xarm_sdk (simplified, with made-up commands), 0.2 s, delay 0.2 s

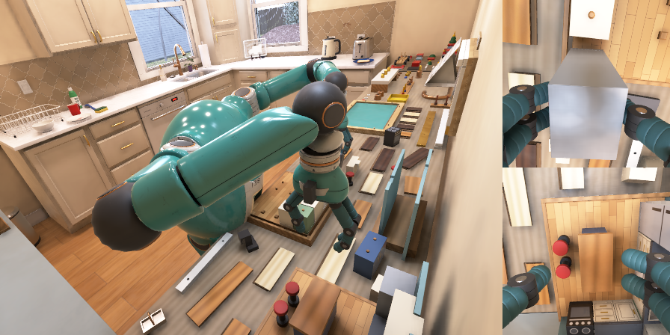R 398 -362 280, 1 0 -100, 96 -27 0, 59, tips 0 -38 145, 12 37 146, -12 38 146. L 384 142 183, 0 0 -100, -98 22 0, 43, tips 0 30 145, 12 -30 146, -12 -30 146. Base. Camera 439 -715 639, -35 79 -51, 93 33 -13
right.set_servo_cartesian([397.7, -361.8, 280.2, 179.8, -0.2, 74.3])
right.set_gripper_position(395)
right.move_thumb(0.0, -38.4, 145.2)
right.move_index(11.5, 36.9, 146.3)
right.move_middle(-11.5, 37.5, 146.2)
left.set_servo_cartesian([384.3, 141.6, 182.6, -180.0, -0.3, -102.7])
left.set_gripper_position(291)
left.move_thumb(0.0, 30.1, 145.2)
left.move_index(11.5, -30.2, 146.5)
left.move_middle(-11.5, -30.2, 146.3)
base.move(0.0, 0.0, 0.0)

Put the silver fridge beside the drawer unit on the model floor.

right.set_servo_cartesian([397.4, -361.4, 280.1, 179.7, -0.2, 74.3])
right.set_gripper_position(397)
right.move_thumb(0.0, -38.7, 145.2)
right.move_middle(-11.5, 37.9, 146.2)
left.set_servo_cartesian([381.6, 136.3, 178.4, -180.1, -0.1, -105.9])
left.set_gripper_position(187)
left.move_thumb(0.0, 18.2, 142.1)
left.move_index(11.5, -21.9, 144.5)
left.move_middle(-11.5, -20.2, 144.3)
